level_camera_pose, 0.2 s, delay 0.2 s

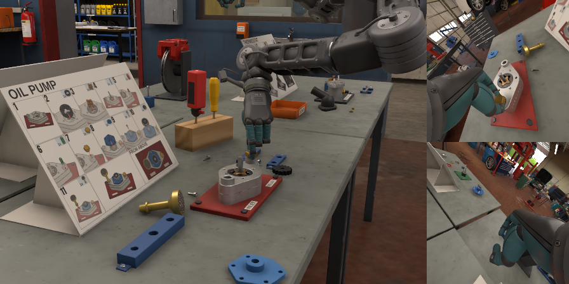R 71 30 1884, -1 100 1, -100 -1 4, 13, tips 17 27 107, 17 67 108, 6 43 74, -10 41 66. L 92 335 1036, 0 100 0, -3 0 100, 10, tips 15 -30 124, 15 -66 125, 6 -44 72, -10 -40 64. Base. Camera 417, 0 29 96, 100 -1 0
R518507721499600501400499504013t500500500i500500500m500500500r500500500 L523584509500600500497500600010t500500500i500500500m500500500r500500500 B500500500

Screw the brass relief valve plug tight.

L523584509500600500550500586000t501485496i502515495m500500496r500500495
